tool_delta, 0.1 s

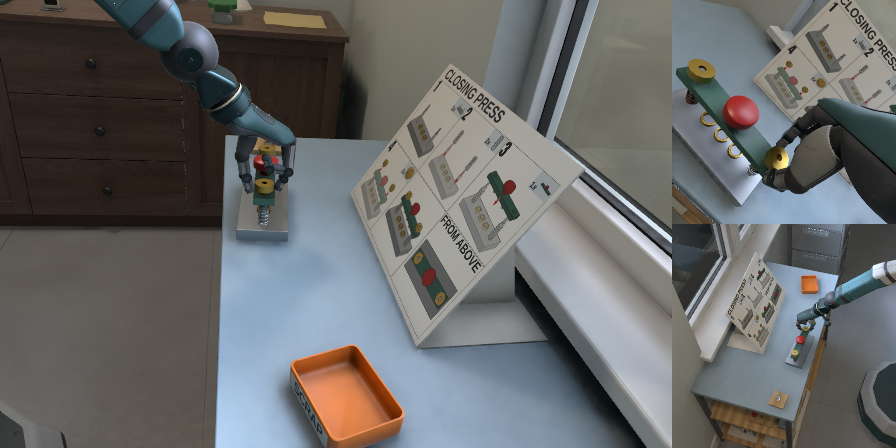R -69 406 781, 0 100 0, 96 0 29, 20, tips 13 20 125, 17 66 126, 7 44 71. Camera 502, 5 51 86, 99 -10 0

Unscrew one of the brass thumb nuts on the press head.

R500500500500500500480t503513497i500487497m500500500
